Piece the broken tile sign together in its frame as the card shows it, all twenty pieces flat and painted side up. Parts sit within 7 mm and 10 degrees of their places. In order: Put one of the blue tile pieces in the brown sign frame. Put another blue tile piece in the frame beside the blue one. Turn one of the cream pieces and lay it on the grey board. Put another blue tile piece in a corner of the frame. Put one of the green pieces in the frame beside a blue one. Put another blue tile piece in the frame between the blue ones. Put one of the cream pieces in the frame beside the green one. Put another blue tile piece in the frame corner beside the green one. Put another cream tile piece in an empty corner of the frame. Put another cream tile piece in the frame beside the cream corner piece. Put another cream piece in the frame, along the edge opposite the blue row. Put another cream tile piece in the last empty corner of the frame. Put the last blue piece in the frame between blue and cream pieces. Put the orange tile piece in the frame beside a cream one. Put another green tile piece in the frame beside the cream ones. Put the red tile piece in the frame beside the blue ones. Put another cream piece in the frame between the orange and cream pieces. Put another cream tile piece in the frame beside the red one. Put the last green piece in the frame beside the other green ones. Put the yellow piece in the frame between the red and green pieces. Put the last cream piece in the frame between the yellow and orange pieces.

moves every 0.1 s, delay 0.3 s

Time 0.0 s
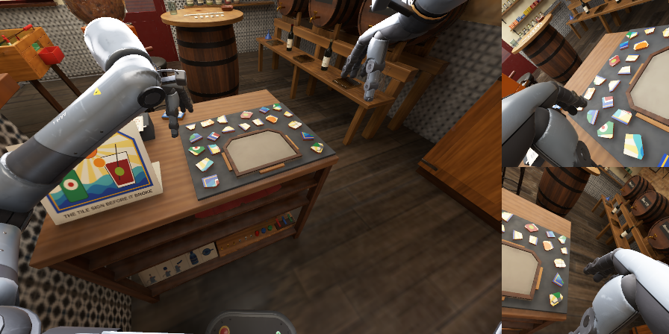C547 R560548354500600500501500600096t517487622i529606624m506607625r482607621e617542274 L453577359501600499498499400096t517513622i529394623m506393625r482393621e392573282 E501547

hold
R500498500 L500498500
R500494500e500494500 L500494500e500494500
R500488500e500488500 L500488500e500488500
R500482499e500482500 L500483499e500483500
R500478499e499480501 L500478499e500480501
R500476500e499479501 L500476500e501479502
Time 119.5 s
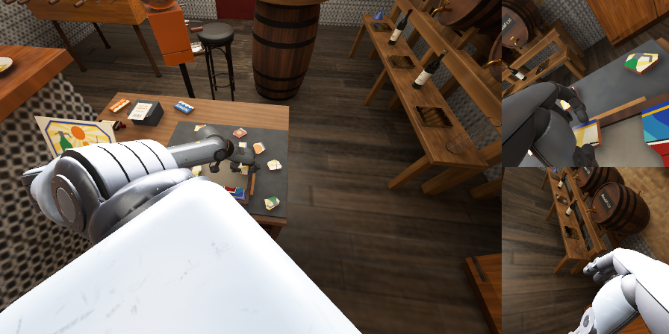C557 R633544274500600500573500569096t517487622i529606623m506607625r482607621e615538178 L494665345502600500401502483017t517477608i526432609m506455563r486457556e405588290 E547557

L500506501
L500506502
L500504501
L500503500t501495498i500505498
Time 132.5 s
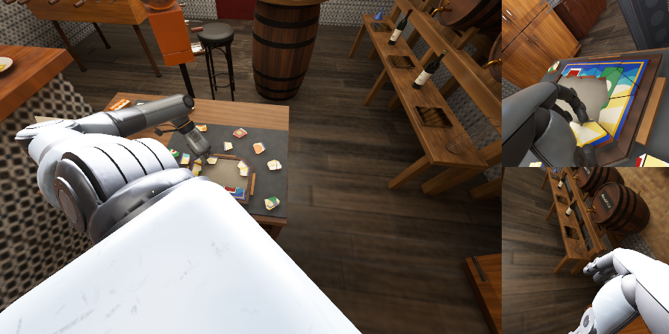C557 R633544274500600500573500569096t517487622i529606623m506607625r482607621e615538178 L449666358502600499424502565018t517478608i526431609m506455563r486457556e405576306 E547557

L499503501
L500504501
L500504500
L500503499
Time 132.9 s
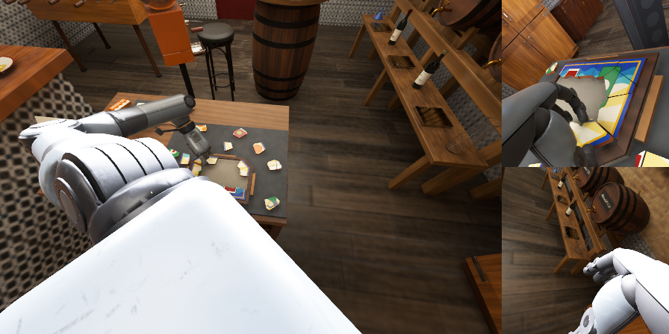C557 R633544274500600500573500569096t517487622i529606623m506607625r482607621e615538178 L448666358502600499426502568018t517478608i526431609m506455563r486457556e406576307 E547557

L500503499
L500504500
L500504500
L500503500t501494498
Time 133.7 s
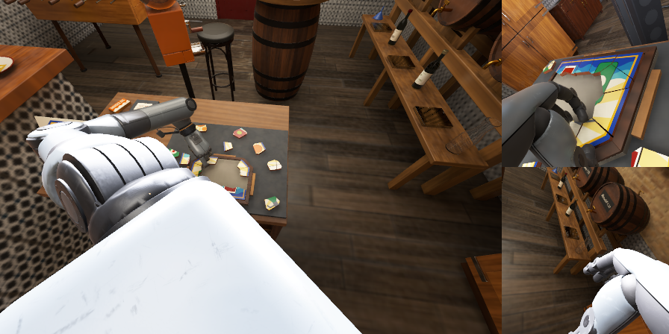C557 R633544274500600500573500569096t517487622i529606623m506607625r482607621e615538178 L448669358502600499426502568018t517478608i526431609m506455563r486457556e407578307 E547557

Li500497500m500501503r500501502
Lm500500506r500502506
L501497500m500500506r500503507
L501493499m500500506r500502507e498493503
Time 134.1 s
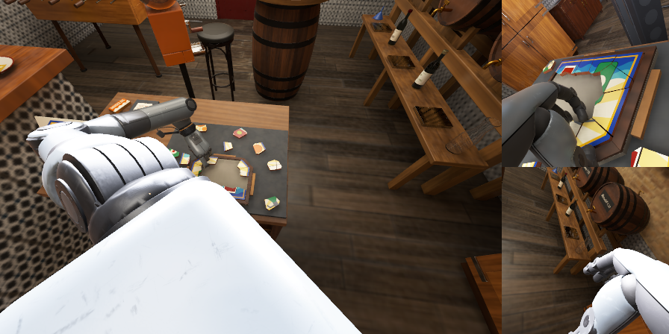C557 R633544274500600500573500569096t517487622i529606623m506607625r482607621e615538178 L448669358502600499426502568020t517479608i526430609m506455563r486457556e407578307 E547557

L497487500500496500500t500502500i500498500m500500505r500501505
L493483502500490500500m500501505
L487488504500482500500r500500502
L483495505500475500500
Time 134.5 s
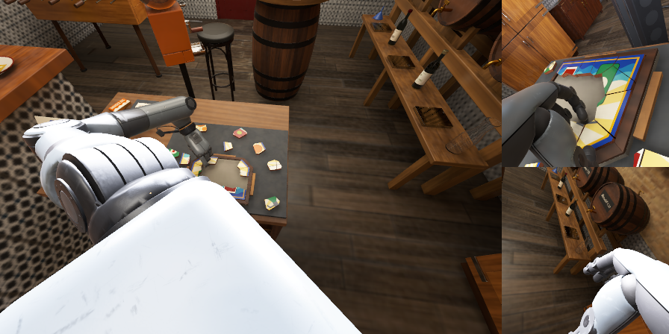C557 R633544274500600500573500569096t517487622i529606623m506607625r482607621e615538178 L449667358502600499426502567021t517480608i526428609m506456570r487460564e407577307 E547557

L480499506499472499500m500500501
L479500507500471499500
L479503507500471500500e491498480
L480507506500471500500e493499481
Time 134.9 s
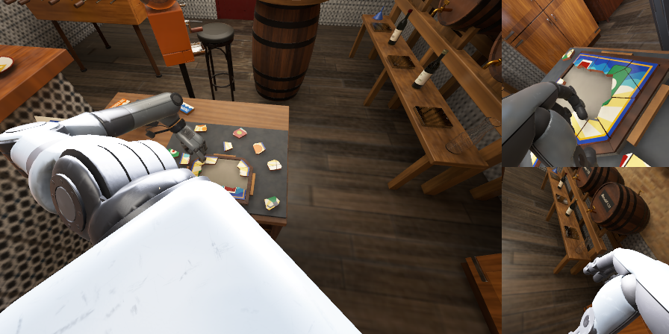C557 R633544274500600500573500569096t517487622i529606623m506607625r482607621e615538178 L442663360501600499409502542024t517482608i526426609m506456574r487460566e402573302 E547557

L481508506500473499500e495501482
L483508506501476500500
L486507505501481500500
L491505503501487500500
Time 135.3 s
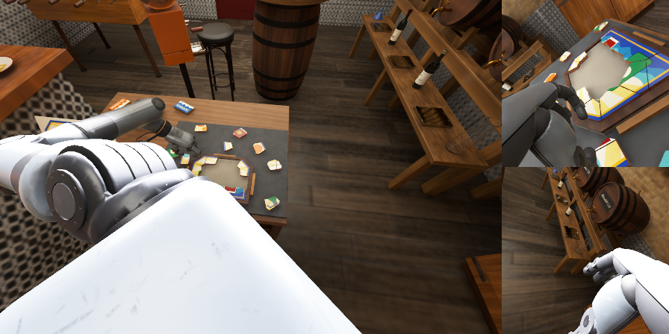C557 R633544274500600500573500569096t517487622i529606623m506607625r482607621e615538178 L433665363502600499400502500024t517482608i526426609m506456575r487460566e399573293 E547557

L495502501500493500500
hold
L500500500
hold
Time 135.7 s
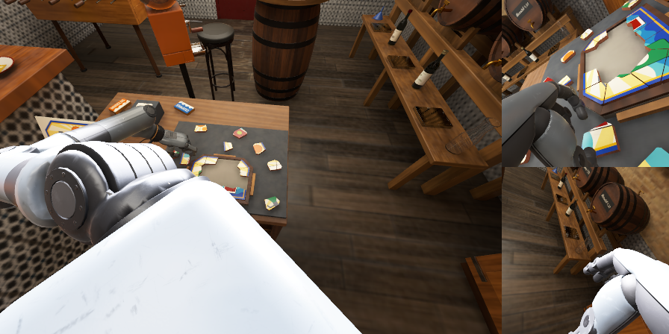C557 R633544274500600500573500569096t517487622i529606623m506607625r482607621e615538178 L428668365502600500403502475024t517482608i526426609m506456575r487460566e398574288 E547557

hold
L499505500
L498511499
L498512499
L499510500t500498499i500502499
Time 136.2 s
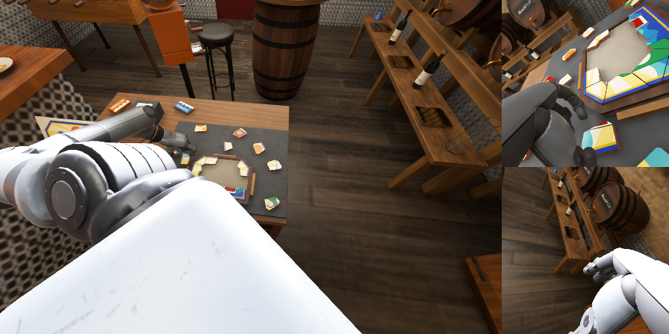C557 R633544274500600500573500569096t517487622i529606623m506607625r482607621e615538178 L428668365502600500403502474024t517482608i526426609m506456575r487460566e397574287 E547557

L500506500t500494499i499506499
hold
Lt500496500
Lt500501500i500501500
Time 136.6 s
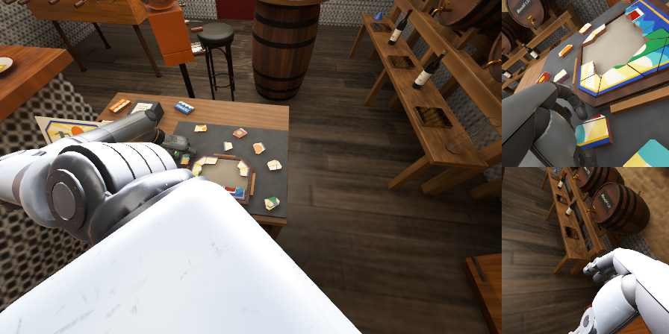C557 R633544274500600500573500569096t517487622i529606623m506607625r482607621e615538178 L427673364502600500403502474023t517481608i526427609m506456575r487460566e399577288 E547557

Lt501499499i500503499m500500499r500500499
Lt501496498i500505498m500500497r500500497
Lt501496499i500504499
Lt501494499i500506499m500500497r500500497
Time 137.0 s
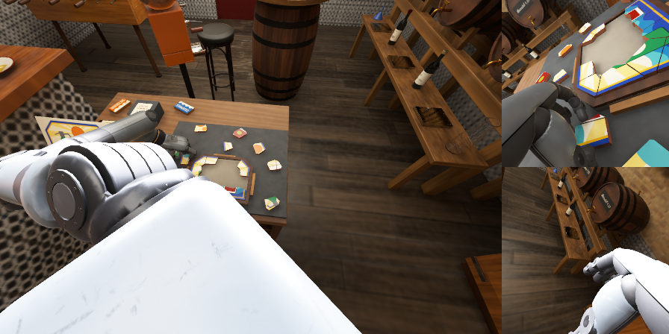C557 R633544274500600500573500569096t517487622i529606623m506607625r482607621e615538178 L427673364502600500403502474019t517479608i526430609m506456575r487460566e399578288 E547557

Li499506498m500500497r500500497
Lt500493498i499507498m500500497
L500496500m500500497r500500497
L500489500
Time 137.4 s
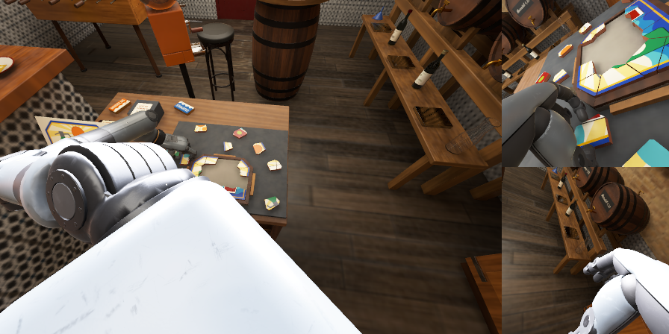C557 R633544274500600500573500569096t517487622i529606623m506607625r482607621e615538178 L427673364502600500403502474018t517478608i526431609m506456571r487460563e399578288 E547557

L503483498500504500500m500500497r500500497
L508480495500511500500e496487503
L514483492500520500500e498488508
L518489490500527501500t501494498m500500497r500499499e502494514
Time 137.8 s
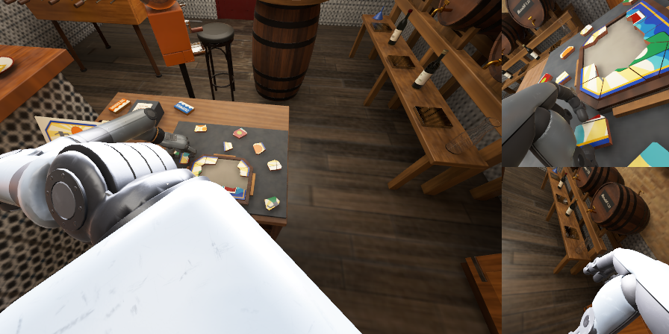C557 R633544274500600500573500569096t517487622i529606623m506607625r482607621e615538178 L427670364502600500403502475018t517478608i526430610m506456568r487460560e398576287 E547557

L521494489500530500500e505499518
L522497489499532500500e507500520
L522500488499532500500m500499499r500499499e508501522
L521500488500531500500e508500520
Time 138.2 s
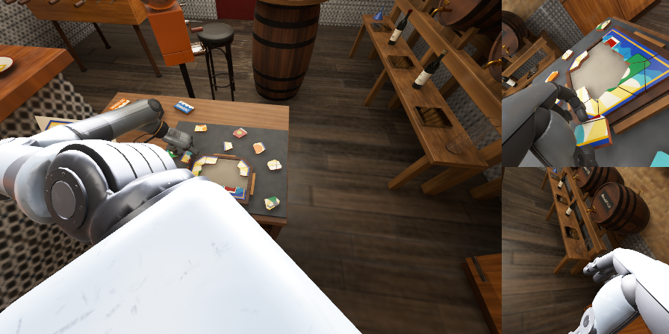C557 R633544274500600500573500569096t517487622i529606623m506607625r482607621e615538178 L434663361502600500400502507018t517478608i526430610m506456565r487459558e398572290 E547557

L521500488500531501500e509500520
L521499489500531501500e510499521
L521500488499531500500e511500521
L521500488499531500500
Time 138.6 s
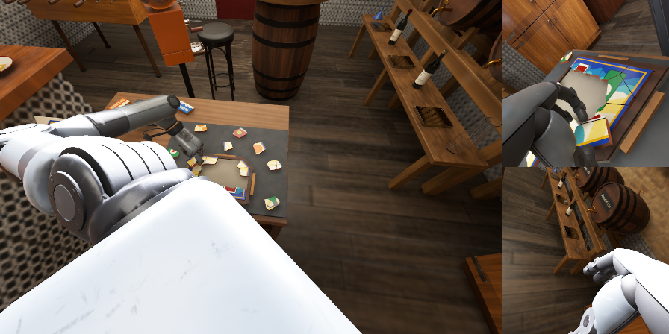C557 R633544274500600500573500569096t517487622i529606623m506607625r482607621e615538178 L443663356502600499414502552019t517478608i526430610m506455563r487458557e401572299 E547557

L521500489500531501500
L521499488500531501500
L521499488500531500500
L521500488500531500500
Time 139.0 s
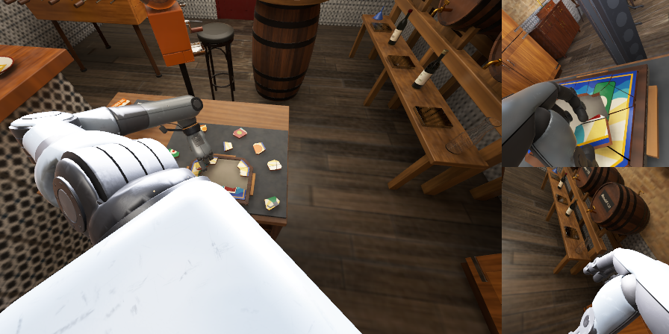C557 R633544274500600500573500569096t517487622i529606623m506607625r482607621e615538178 L453663351501600498447502585019t517478608i526430610m506455563r487458557e405572307 E547557

L521500488500531501500
L521500488500531501500
L521500488500531500500
L521500488500531500500
